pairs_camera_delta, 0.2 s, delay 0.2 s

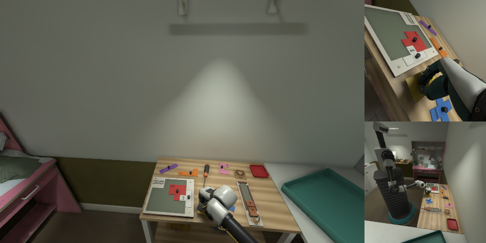R 114 428 742, 0 88 48, -41 -43 80, 9, tips 15 33 124, 24 56 125, 6 58 125, -10 40 59, -21 41 54. Base. Head -31 29. Camera 777, 0 -88 -48

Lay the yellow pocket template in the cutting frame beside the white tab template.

position x=-51 y=-27 z=-12 rotation rx=+0.0 ry=-31.5 rz=-16.8 grip=-9 thumb thumb_x=+0 thumb_y=+4 thumb_z=-1 index index_x=-1 index_y=-3 index_z=-1 middle middle_x=+0 middle_y=-2 middle_z=-1 ring ring_x=-1 ring_y=+1 ring_z=+0 little little_x=+0 little_y=+0 little_z=+1 | base forward=+0 left=+0 turn_left=+0.0
